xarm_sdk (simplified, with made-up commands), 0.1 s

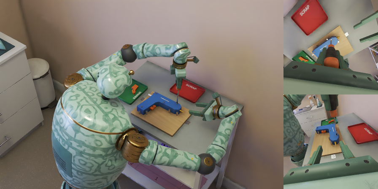R 568 -163 119, -25 88 -41, 96 27 -1, 56. L 565 -33 197, 0 -1 -100, -54 -84 1, 29. Base. Camera -445 -1040 1514, 43 56 -70, 79 -61 0
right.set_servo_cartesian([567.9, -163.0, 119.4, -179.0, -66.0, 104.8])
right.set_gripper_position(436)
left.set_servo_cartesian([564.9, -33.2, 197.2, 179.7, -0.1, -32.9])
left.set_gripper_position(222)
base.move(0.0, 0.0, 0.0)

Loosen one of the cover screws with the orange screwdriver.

right.set_servo_cartesian([568.4, -163.0, 119.0, -178.9, -66.0, 104.8])
left.set_servo_cartesian([565.8, -33.4, 199.5, 179.7, 0.5, -33.4])
left.set_gripper_position(0)
base.move(0.1, -0.2, 0.0)
